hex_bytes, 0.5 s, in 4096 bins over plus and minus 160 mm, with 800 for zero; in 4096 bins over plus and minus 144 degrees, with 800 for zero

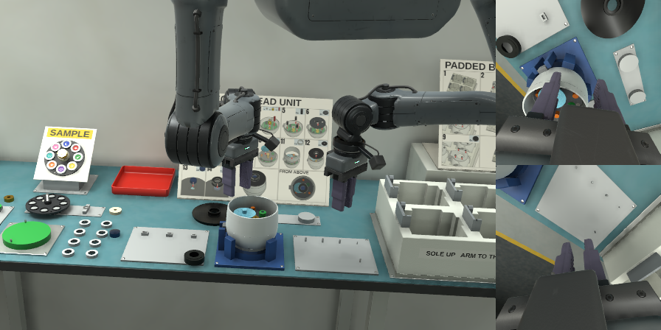R 239 622 1238, 0 100 0, 70 0 72, 19. L 3 642 1342, 0 100 0, 62 0 78, 50. Base. Camera 780, 2 40 92, 100 -4 0

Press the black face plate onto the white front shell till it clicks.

800800800800800800CCFC3B9AFADA801800860782800800800
